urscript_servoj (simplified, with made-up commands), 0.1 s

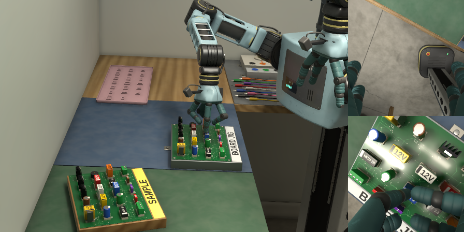R joints 116 31 -108 109 -73 65 -26, 443 -25 77, 11 23 -97, 17 -96 -21, 0, tips 1 0 132, 19 13 106, -19 13 105, -19 -13 106. L joints 168 46 -146 72 -51 115 -81, 405 402 354, 0 0 -100, 0 -100 0, 112, tips 19 66 131, 19 -66 131, -19 -66 131, -19 66 131. Torso joints 631. Base. Camera 1200 1217 755, -42 -81 -40, -90 44 5
right: servoj([2.0172, 0.5449, -1.8882, 1.8987, -1.2718, 1.1259, -0.4593])
right: rq_move(255)
right: set_thumb([0.001, 0.000, 0.132])
right: set_index([0.019, 0.013, 0.106])
right: set_middle([-0.019, 0.013, 0.105])
right: set_ring([-0.019, -0.013, 0.106])
left: servoj([2.9394, 0.8075, -2.5531, 1.2590, -0.8825, 2.0070, -1.4118])
left: rq_move(0)
left: set_thumb([0.019, 0.066, 0.131])
left: set_index([0.019, -0.066, 0.131])
left: set_middle([-0.019, -0.066, 0.131])
left: set_ring([-0.019, 0.066, 0.131])
set_torso([0.631])
set_base([0.000, 0.000, 0.0000])

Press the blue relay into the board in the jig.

right: servoj([1.9959, 0.4407, -1.8663, 1.7984, -1.2612, 1.1327, -0.4512])
right: set_ring([-0.019, -0.012, 0.105])
left: servoj([2.9470, 0.8124, -2.5541, 1.2673, -0.8834, 2.0080, -1.4078])
set_base([0.000, 0.000, 0.0003])
